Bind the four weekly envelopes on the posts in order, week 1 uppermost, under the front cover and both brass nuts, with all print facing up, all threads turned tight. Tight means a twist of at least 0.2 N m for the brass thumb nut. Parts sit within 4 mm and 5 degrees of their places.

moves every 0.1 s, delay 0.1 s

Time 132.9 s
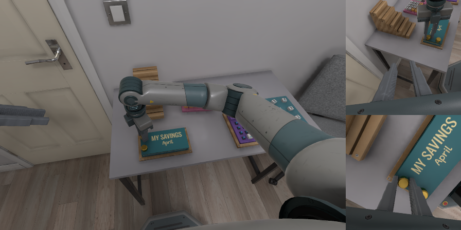C553 R469656341500600500557500418025e553600343 L400605330554571545564500424030e338580222 E490553

hold
hold
R501500499500501500525
hold
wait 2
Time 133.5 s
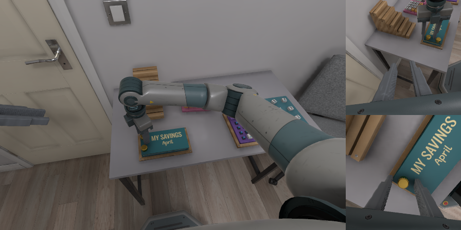C553 R469656341500600500557500418050e553601343 L400605330554571545564500424030e338580222 E490553

R501494499
R501486499
R506473501502499500500
R513458504504498501500e511474513
R528452510508496503500e529458519
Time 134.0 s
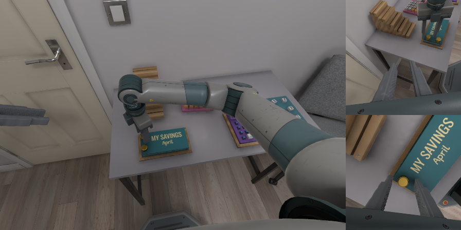C553 R469651341500600501557501418050e554597344 L400605330554571545564500424030e338580222 E490553

R544455516512493504500e551455518
R558463521515492505500
R565468522517491506500
R567470523518490507500
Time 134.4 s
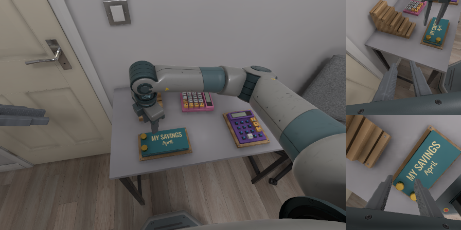C552 R484637341496599512561512421050e570585344 L404604326554571545564500423030e340578219 E490553

R567470523519490506500
R566470523519490506500e586479478
R564471523518491506500e585485470
R557474520516492505500e577489467
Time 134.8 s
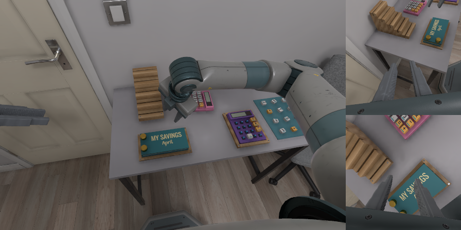C553 R503628354485593533568534435050e600579343 L400605330554571545564500424030e337580222 E490553

R545480515513494504500
R530486510509496502500
hold
hold
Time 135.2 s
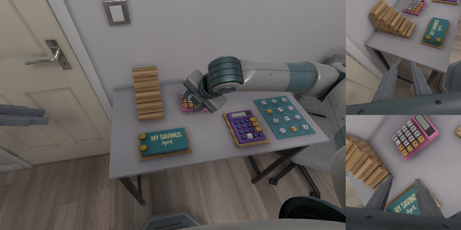C553 R517622359478587544570546445050e616577335 L400605330554571545564500424030e337580222 E490553

hold
R501499499
hold
hold
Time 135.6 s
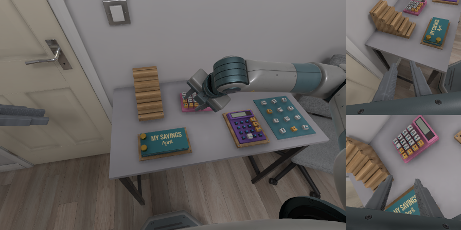C553 R518622360478587545571546446050e616577334 L400605330554571545564500424030e337580222 E490553

hold
hold
hold
hold
